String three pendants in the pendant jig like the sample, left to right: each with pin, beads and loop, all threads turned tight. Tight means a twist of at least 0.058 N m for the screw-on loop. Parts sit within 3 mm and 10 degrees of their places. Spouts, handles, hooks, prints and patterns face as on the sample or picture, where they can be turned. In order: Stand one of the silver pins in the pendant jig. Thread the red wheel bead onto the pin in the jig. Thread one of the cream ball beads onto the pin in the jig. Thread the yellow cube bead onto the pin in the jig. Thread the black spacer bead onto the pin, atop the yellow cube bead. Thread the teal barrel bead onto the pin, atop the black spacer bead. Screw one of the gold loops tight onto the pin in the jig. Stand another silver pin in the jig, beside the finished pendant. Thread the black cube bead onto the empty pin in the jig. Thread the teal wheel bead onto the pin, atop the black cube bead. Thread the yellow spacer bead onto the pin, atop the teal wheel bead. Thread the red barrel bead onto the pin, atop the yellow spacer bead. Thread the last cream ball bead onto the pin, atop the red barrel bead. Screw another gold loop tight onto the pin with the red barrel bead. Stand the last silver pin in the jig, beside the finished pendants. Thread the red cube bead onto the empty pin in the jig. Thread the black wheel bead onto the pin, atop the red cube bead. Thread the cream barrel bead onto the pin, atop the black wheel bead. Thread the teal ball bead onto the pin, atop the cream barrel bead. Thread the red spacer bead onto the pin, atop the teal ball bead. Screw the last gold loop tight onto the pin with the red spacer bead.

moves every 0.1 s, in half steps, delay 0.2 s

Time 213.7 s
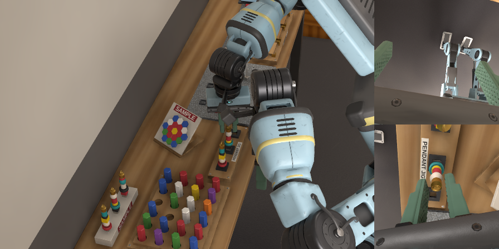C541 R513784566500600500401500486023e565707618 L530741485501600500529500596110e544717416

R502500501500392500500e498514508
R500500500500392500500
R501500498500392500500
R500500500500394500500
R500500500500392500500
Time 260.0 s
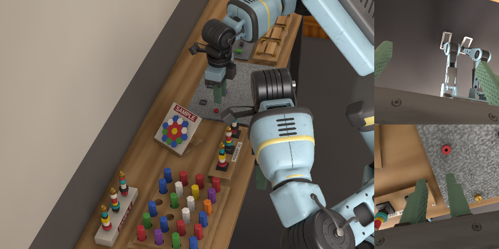C541 R508788605500600500539500592025e573729645 L530741485501600500529500596110e544717416

R499518504
hold
R500500500
hold
R501502498
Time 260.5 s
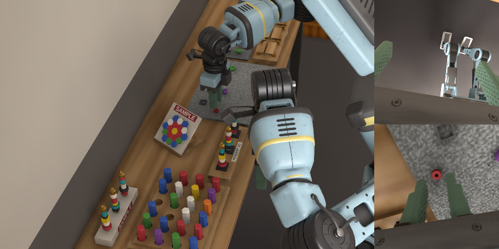C541 R506797610500600500542500591025e573733645 L530741485501600500529500596110e544717416

R501508498
R500516500
R499524502
R500530500
R500524500
R500514500
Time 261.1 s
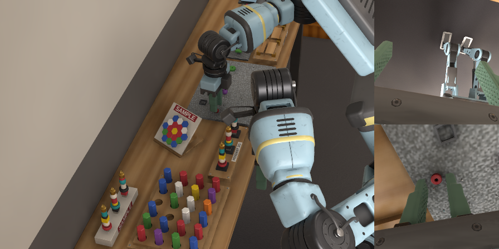C541 R506801610500600500542500591025e573735645 L530741485501600500529500596110e544717416

hold
hold
R500500500500500500485
hold
hold
